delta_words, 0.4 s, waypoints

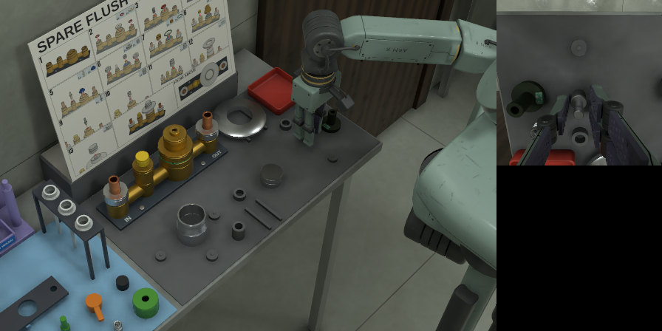R 169 1208 1126, 0 100 0, -70 0 -71, 25. Camera 1246, 3 76 65, 100 -4 0

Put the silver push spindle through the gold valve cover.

R up 3 tipaway 0 close 10
